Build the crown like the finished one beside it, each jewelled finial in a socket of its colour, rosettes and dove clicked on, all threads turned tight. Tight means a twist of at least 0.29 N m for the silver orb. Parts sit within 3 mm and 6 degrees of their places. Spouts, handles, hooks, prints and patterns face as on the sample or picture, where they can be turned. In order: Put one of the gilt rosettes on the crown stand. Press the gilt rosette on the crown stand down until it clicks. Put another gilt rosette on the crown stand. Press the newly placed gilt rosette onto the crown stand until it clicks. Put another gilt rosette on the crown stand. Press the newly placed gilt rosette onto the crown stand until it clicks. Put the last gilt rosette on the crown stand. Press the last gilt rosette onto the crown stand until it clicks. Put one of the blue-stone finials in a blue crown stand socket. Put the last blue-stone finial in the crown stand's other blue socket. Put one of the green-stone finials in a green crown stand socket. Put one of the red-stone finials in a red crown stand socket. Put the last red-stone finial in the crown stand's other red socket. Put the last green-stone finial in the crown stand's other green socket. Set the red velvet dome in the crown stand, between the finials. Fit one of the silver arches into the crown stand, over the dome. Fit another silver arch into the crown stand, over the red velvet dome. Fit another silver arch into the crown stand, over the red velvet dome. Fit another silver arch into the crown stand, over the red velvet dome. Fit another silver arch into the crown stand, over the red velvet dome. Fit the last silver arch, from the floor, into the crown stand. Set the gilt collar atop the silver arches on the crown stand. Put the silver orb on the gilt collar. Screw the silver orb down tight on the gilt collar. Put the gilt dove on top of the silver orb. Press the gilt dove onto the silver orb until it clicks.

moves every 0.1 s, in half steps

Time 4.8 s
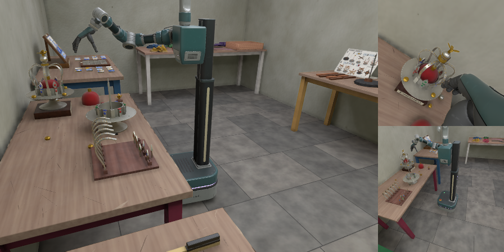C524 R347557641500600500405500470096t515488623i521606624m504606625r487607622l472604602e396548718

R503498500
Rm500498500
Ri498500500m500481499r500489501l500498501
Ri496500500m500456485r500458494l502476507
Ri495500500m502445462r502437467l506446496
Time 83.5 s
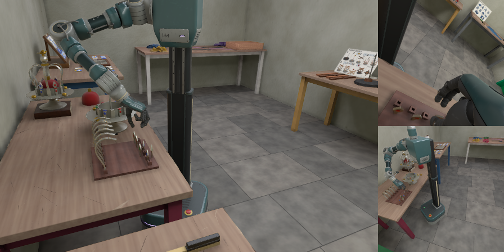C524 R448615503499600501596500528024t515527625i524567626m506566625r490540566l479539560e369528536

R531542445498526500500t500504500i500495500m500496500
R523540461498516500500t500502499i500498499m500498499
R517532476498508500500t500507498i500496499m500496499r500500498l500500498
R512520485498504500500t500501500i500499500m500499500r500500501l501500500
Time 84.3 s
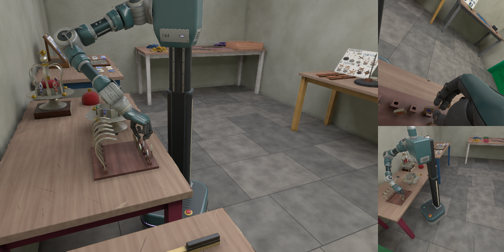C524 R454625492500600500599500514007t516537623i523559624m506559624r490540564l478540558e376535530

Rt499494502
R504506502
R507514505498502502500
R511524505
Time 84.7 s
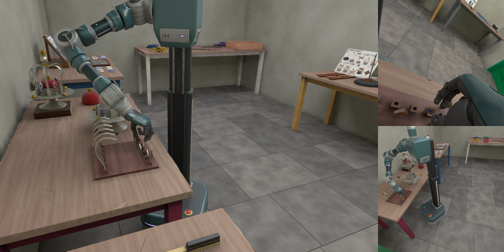C524 R455627493499600499599501513016t515531625i524562625m506562625r490540566l479539560e376536530

R511530505e511512493
R508534503
R504530502
R502522502
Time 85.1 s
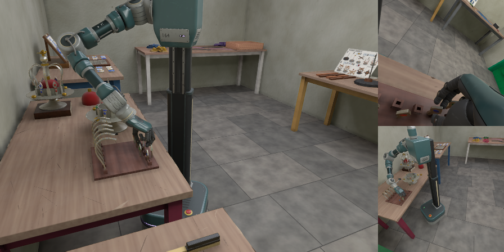C524 R456633493499600499599501513016t515531625i524562625m506562625r490540566l479539560e379539528

R502512500498502500500
R504506502
R502502502500500500500
hold
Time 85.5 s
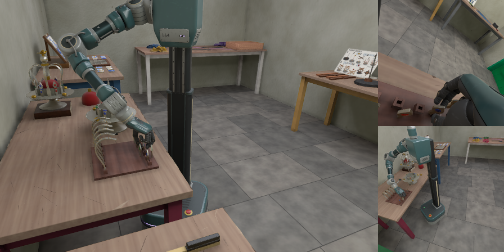C524 R456635493500600499599501512016t515531625i524562625m506562625r490540566l479539560e379540529

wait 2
Rt500506500i500496500m500496500
hold
Rt500506500i500496500m500495500
Rt500505500i500496500m500495500
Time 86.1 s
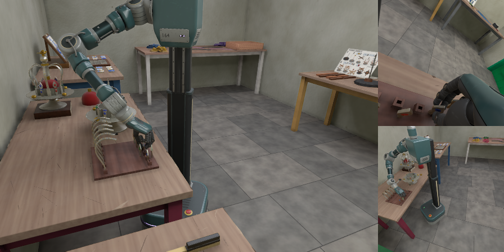C524 R456635493500600499599500512008t515536625i524559625m506559625r490540566l479539560e379540529

Rt500505500i500496500m500495500
Rt500505500i500496500m500495500
Rt500505498i500499499m500499499
Rt501511496i499497499m500497498r500500498l500500498
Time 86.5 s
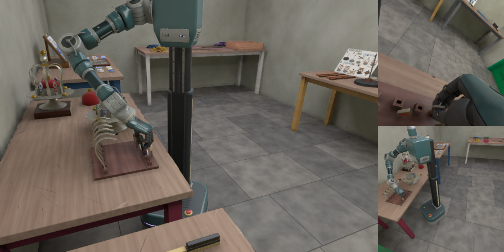C524 R456635493500600499599500512002t515539625i524556625m506555626r490540566l479539560e379540529

Rt502517493i498494497m500494496r500500497l501500497
Rt502518493i498492497m499491496
R504496502i498491497r500500497l501501497
R504490502m499491496r500500497
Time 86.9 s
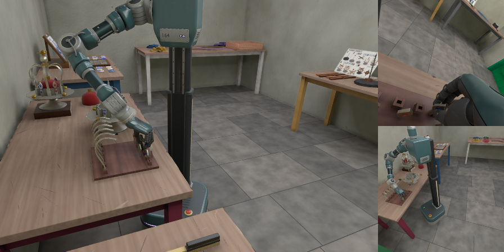C524 R456635493500600499599500512000t515541624i523556625m506555625r490540563l479539557e379540529

R502480500r500500497l500500498
R502472500r500500497l500500498
R502466500
R504462502r500501497l500501498
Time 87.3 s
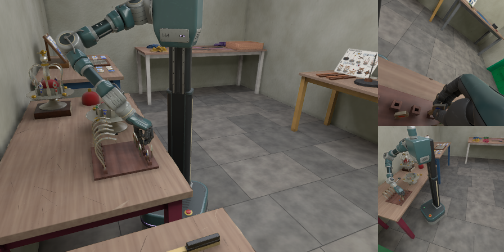C524 R456629493500600499599501512000t515541624i523556625m506555625r491540560l479540554e377537529

R502466502
R502474500
R504484500r499501498l500501498
hold
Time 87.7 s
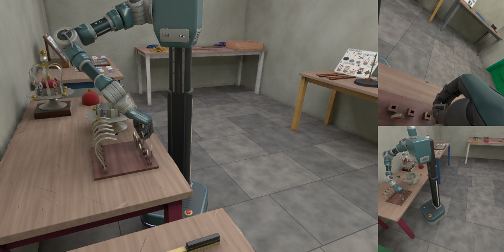C524 R456624493500600499599501512000t515541624i523556625m506555625r490541557l479541552e376534529

hold
R502500502t501517494r500502499
hold
R493490509500496500500
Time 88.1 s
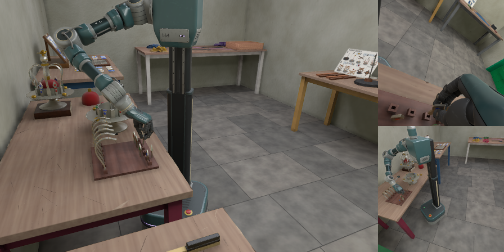C524 R456624493500600499599500513000t515541625i523556625m506555625r490543556l478541551e376534529

R479474524500488500500
R463460538500478500500
R449454550502468498500
R440454561502458498500
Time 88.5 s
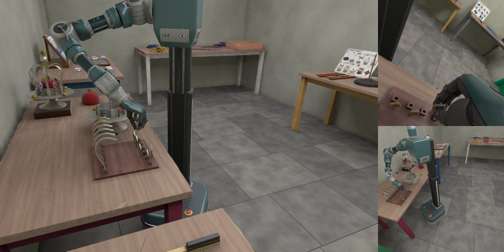C524 R446615502501600499595500531000t515541625i523556625m506555625r490543556l478541551e370529536

R433456568502448498500
R427460572504442499500
R424466573506440499500e477462537
R424470575504438500500
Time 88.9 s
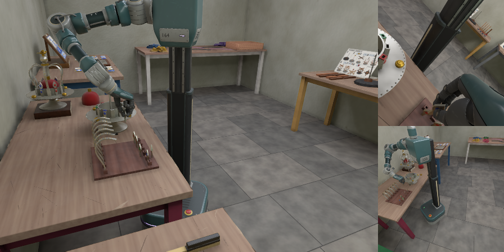C524 R430607518502600501573498568000t515541625i523556625m506555625r490543556l478541551e364521545

R424472575504436500500
R422478577506438501500
R422482575506440501500
R427488572504446502500
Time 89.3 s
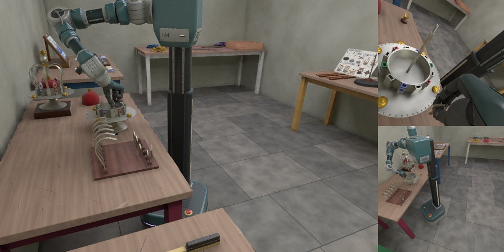C524 R412603534501600504536496593000t515541625i523556625m506555625r490543556l478541551e360515556

R434494564504454502500
R445498556504464502500
R456500545502476502500
R470502533502486502500
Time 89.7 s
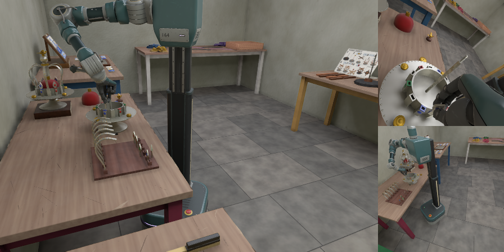C524 R402602544499600505514495599000t515541625i523556625m506555625r490543556l478541551e358511567

R481502520
R491502511502496500500
hold
R502500502500500502500
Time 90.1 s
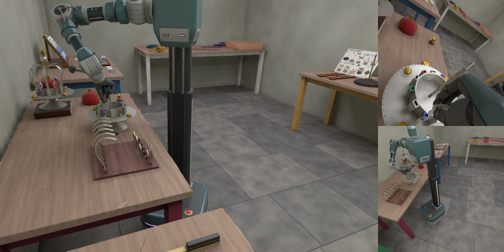C524 R399603547498600506511494599000t515541625i523556625m506555625r490543556l478541551e358511569

hold
hold
R504502500
R502504500
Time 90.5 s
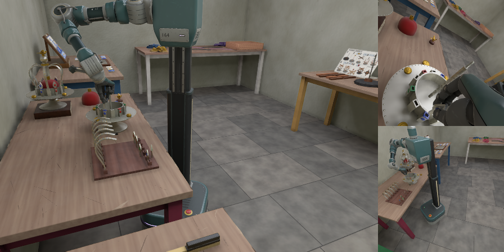C524 R399603546498600506511495599000t515541625i523556625m506555625r490543556l478541551e358511569

R502508498
R502508498
R502508500
R502506502
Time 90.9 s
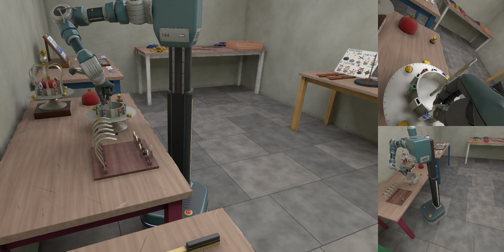C524 R399605546498600506511495599000t515541625i523556625m506555625r490543556l478541551e358512568

R502504502
R502504500
R502506500
R502506502
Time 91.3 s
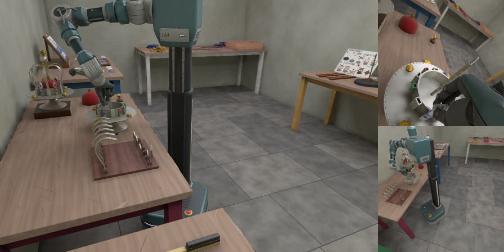C524 R398606546498600506511495599000t515541625i523556625m506555625r490543556l478541551e358512567

R502498500
R502498500
hold
Rt501516494
hold
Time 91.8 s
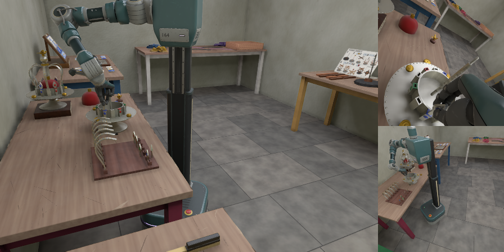C524 R398606546498600506511495599000t515541625i523556625m506555625r490543556l478541551e358512567

hold
R503498504
hold
R504502502
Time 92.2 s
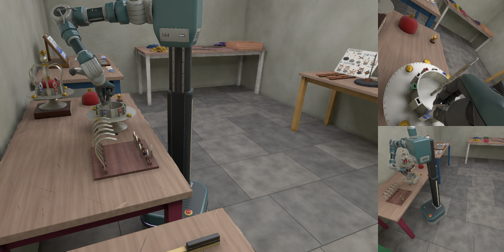C524 R399606546498600506511495599000t515541625i523556625m506555625r490543556l478541551e358512567

R504504502
hold
hold
R502500500
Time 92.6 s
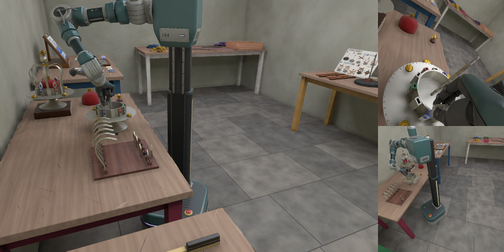C524 R399607546498600506511495599000t515541625i523556625m506555625r490543556l478541551e358512567

hold
Rt501520491i498489495m500489494r500500501
R502504500t504533482i497483492m499483490l500500501
R502508500t505541475i496479489m498479487
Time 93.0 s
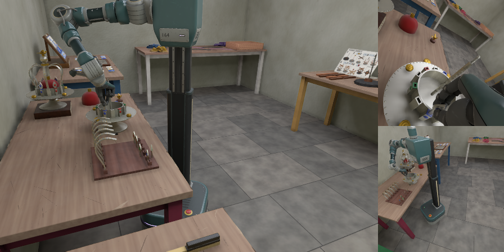C524 R399607546498600506511495599000t515541624i523555625m507555625r490543556l478541551e358512567

R502508500t506541475
R500508500m497479487r500500499
R500510500l500500499
R500512500
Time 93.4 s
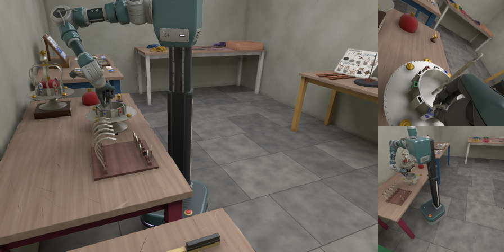C524 R399609546498600506511494599000t514542624i524555625m507555625r490543556l478541551e359513566

R500512500
R500512500
R500512500
R500512500
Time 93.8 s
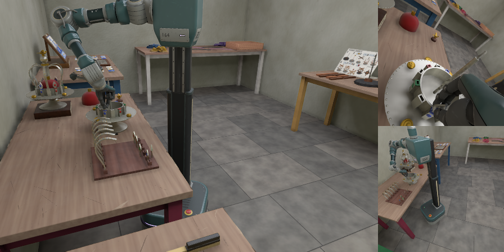C524 R399611546498600506511494599000t514542624i524555625m506555625r490543556l478541551e359514565

R500512498
R500512498
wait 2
R500512498
R500514498
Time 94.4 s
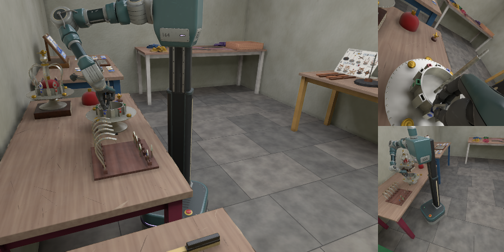C524 R399612546498600506511494599000t514542624i524555625m506555625r490543556l478541551e359515564

Rt507542474
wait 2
Rt503523490i498489496m499489495
R500510498t500499500i500499500m500499500
Ri500501500m500501500
R500506500t500498500i499501500
R502496500t500498499i499501499m500501499
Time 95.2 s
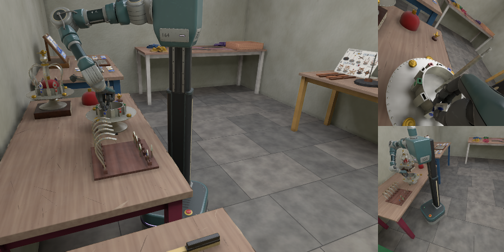C524 R398613546498600506511495599003t514540624i524558625m507558626r490543556l478541551e359515564

R504490500i500502499m500502499
R506480501t500492500i500506499m500506499r500499504l501499503
R506470499i500507500m500506500
R513464490500504500500t501495501i500504501m500503501r500498507l501498506
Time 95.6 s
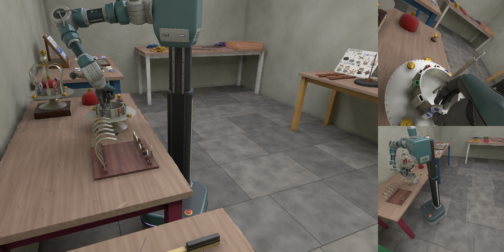C524 R399609546498600505511495599014t514533624i524563624m507563625r490542559l478540553e359513566

R523462477500508500500i500499501m500499501l500499504
R539468459498516500500r500500503
R554478438498524500500i500497500r500500502l500500502
R568494424498532500500r500500502
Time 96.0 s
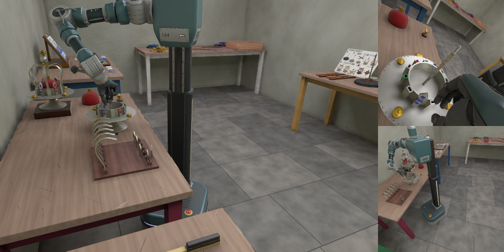C524 R407602537499600505523496597015t515532624i524562626m507562626r490541563l478539557e359514560

R575506413498538500500l501500502e518522422
R580512409498542500500r500500502
R580516409496544500500
R580522411496544500500
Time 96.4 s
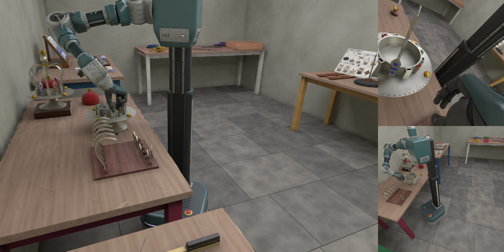C524 R423604517500600504551497586015t515532624i524562626m507562626r490541566l479539559e364520543

R577528413496544501500
R576534411496544501500
R575538413496544500500
R575542415496542501500
